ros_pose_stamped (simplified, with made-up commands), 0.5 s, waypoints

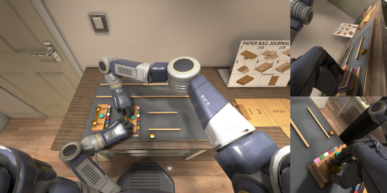R 400 86 958, 0 0 -100, -90 -43 0, 26, tips 15 26 124, 24 67 125, 6 67 126, -10 40 66, -22 40 59. L 302 69 946, 53 -40 -75, -25 77 -59, 0, tips 21 -44 81, 17 -51 125, 6 -44 74, -10 -40 66, -22 -39 59. Base. Head 0 54. Camera 105 1 1478, 59 0 -81, 0 -100 0
right_pose: {position: {x: 0.4004, y: 0.0864, z: 0.9575}, orientation: {x: 0.845, y: -0.535, z: 0.002, w: 0.001}}
right_gripper: {position: 0.0260}
right_thumb: {thumb_x: 0.0150, thumb_y: 0.0262, thumb_z: 0.1244}
right_index: {index_x: 0.0239, index_y: 0.0671, index_z: 0.1252}
right_middle: {middle_x: 0.0059, middle_y: 0.0672, middle_z: 0.1255}
right_ring: {ring_x: -0.0100, ring_y: 0.0401, ring_z: 0.0660}
right_little: {little_x: -0.0216, little_y: 0.0395, little_z: 0.0593}
left_pose: {position: {x: 0.3018, y: 0.0688, z: 0.9459}, orientation: {x: -0.206, y: 0.911, z: -0.273, w: 0.229}}
left_gripper: {position: 0.0000}
left_thumb: {thumb_x: 0.0212, thumb_y: -0.0443, thumb_z: 0.0805}
left_index: {index_x: 0.0167, index_y: -0.0507, index_z: 0.1253}
left_middle: {middle_x: 0.0060, middle_y: -0.0436, middle_z: 0.0744}
left_ring: {ring_x: -0.0101, ring_y: -0.0404, ring_z: 0.0662}
left_little: {little_x: -0.0225, little_y: -0.0390, little_z: 0.0593}
base: {forward: 0.0000, left: 0.0000, turn_left: 0.000}
head: {pan: -0.001, tilt: 0.944}

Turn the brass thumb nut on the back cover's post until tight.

right_pose: {position: {x: 0.4008, y: 0.0862, z: 0.9574}, orientation: {x: 0.844, y: -0.536, z: 0.003, w: 0.001}}
right_gripper: {position: 0.0031}
right_thumb: {thumb_x: 0.0160, thumb_y: 0.0373, thumb_z: 0.1221}
right_index: {index_x: 0.0228, index_y: 0.0611, index_z: 0.1242}
right_middle: {middle_x: 0.0059, middle_y: 0.0602, middle_z: 0.1238}
right_ring: {ring_x: -0.0099, ring_y: 0.0401, ring_z: 0.0636}
right_little: {little_x: -0.0206, little_y: 0.0395, little_z: 0.0573}
left_pose: {position: {x: 0.3025, y: 0.0685, z: 0.9435}, orientation: {x: -0.207, y: 0.912, z: -0.271, w: 0.228}}
left_thumb: {thumb_x: 0.0220, thumb_y: -0.0442, thumb_z: 0.0812}
left_index: {index_x: 0.0167, index_y: -0.0536, index_z: 0.1253}
left_middle: {middle_x: 0.0058, middle_y: -0.0435, middle_z: 0.0742}
left_ring: {ring_x: -0.0100, ring_y: -0.0402, ring_z: 0.0665}
left_little: {little_x: -0.0222, little_y: -0.0383, little_z: 0.0599}
base: {forward: 0.0001, left: 0.0001, turn_left: 0.000}
